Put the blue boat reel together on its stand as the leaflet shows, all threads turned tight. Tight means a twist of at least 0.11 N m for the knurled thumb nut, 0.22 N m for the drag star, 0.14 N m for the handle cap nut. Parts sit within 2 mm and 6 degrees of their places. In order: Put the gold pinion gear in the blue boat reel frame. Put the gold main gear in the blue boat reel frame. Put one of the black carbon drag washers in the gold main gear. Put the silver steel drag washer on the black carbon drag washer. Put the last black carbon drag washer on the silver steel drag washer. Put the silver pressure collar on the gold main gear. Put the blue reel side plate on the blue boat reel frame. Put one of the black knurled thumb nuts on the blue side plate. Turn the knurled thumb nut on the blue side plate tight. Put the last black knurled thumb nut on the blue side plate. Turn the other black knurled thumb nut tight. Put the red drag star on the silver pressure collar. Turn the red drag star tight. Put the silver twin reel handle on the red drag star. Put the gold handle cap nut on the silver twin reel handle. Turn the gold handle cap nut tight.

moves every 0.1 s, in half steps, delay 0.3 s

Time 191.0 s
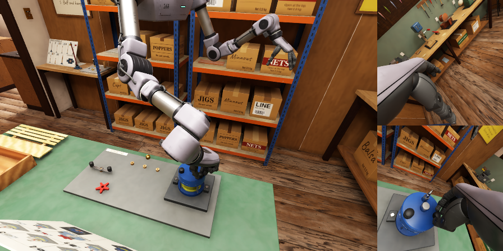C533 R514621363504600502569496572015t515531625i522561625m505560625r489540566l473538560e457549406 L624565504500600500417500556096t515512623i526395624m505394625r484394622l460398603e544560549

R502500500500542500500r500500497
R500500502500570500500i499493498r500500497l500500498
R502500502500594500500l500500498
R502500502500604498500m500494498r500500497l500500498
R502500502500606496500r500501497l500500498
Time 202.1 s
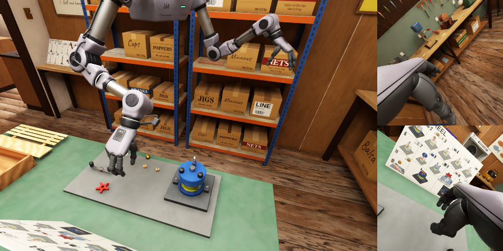C533 R451619366499600498459498409043t515518624i523576625m505575625r489540566l473537559e400553441 L624565504500600500417500556096t515512623i526395624m505394625r484394622l460398603e544560550

R430556504502464500500
R450558503500470498500
R474548503500480498500
R490534501500488500500
R498516500500494500500
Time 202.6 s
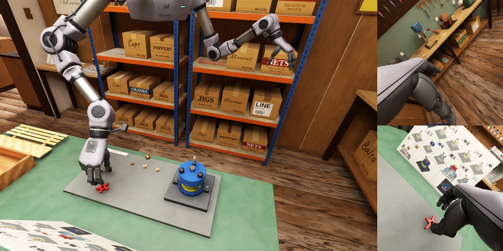C533 R428631367499600500492500400043t515518624i523576625m505575625r489540566l473537559e382536438 L624565504500600500417500556096t515512623i526395624m505394625r484394622l460398603e544560550

R500506500
hold
hold
R500514500
R498526498
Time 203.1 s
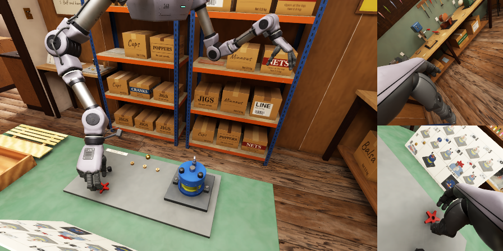C533 R425639367500600500503500400043t515518624i523576625m505575625r489540566l473537559e384539440 L624565504500600500417500556096t515512623i526395624m505394625r484394622l460398603e544560549

R500532500
R500528500
R500520500
R500512500
hold
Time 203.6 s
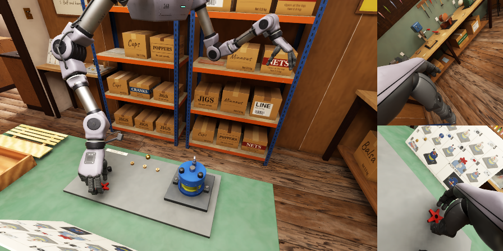C533 R425645367500600500503500400043t515518624i523576625m505575625r489540566l473537559e387543441 L624565504500600500417500556096t515512623i526395624m505394625r484394622l460398603e544560549

hold
Rt500501500i500499500m500499500
Rt500505500i500495500m500496500
Rt500508500i499492500m500492500
Rt500511500i499490500m500490500
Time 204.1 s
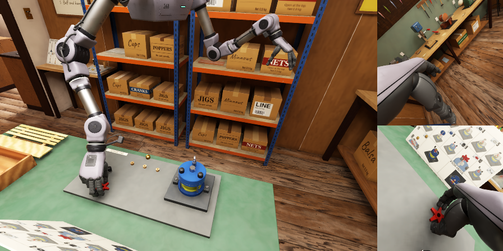C533 R425647367500600500503500400043t515518624i523576625m505575625r489540566l473537559e389545442 L624565504500600500417500556096t515512623i526395624m505394625r484394622l460398603e544560549

Rt500502500i500499500m500499500
Rt500505499i500499499m500500499r500500498l500501498
Rt501510498i500497499m500499499r500500497l500500497
Rm500497499
Rt501510498i500494499m500495499r500500497l500500498
